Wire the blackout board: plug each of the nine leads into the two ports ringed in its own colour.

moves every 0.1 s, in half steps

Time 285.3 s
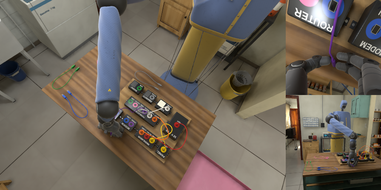C565 R469730293498600494596500472013t500482659i515518660m485517660e478594397

Rt500503500i500495500m500495500
Rt500498500i500495500m500501500
Ri500495500
Ri500495500
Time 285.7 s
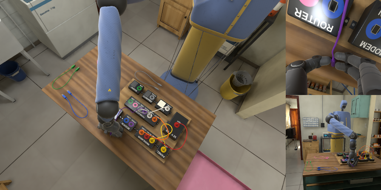C565 R469730293498600494596500472010t500481659i515511660m485516660e478594397

Rt500501500i500498500m500499500
Rt500508496i500496497m500493497
Rt500505500i500497500m500496500
Rt500501500i500499500m500499500
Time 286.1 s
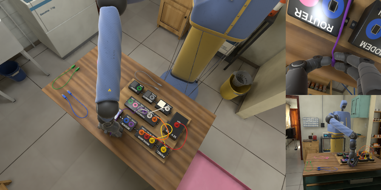C565 R469730293498600494596500472005t500484659i515509660m485514660e478594397

Rt500506497i500494498m500495498
Rt500514491i500488493m500489494
Rt500519488i500484490m500485491
hold
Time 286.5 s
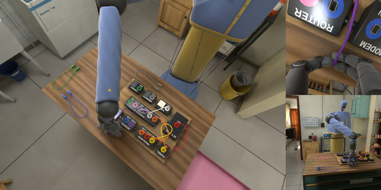C565 R469730293498600494596500472000t500489656i515503657m485513659e478594397

Rt500515492m500485492
Rm500484492
Ri500491494
Rt500515491m500483492
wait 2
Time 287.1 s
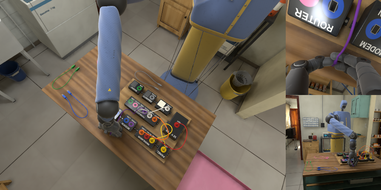C565 R469730293498600493596500472000t500490656i515501657m485514659e478594397

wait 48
Rt500513492i500492495m500485492
Rt500501498i500505499m500495496
Rt500487502i500520502m500509500
Rt500481504i500522502m500514501
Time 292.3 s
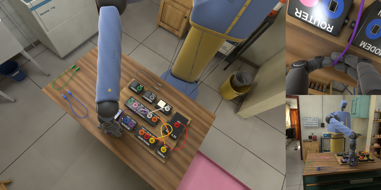C565 R469730293498600493596500472001t500487656i515506657m485515659e478594397

Rt500480505i500525503m500516502
Rt500489502i500514502m500509501
Rt500497500i500506501m500503500
Rt500501499
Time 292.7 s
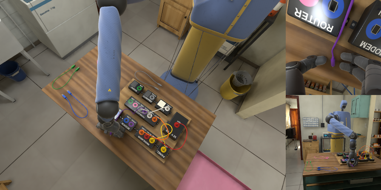C565 R469730293498600494596500472036t500470659i515529660m485528660e478594397

Rt500501499
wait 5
R502494500
hold
R504492501
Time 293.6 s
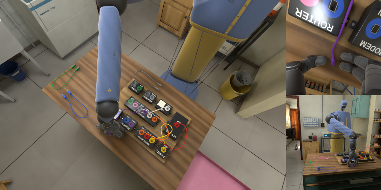C565 R469730293498600494596500472036t500470659i515528660m485528660e478594397

R504492501
R502490500
R500486498e509498484
R500480492
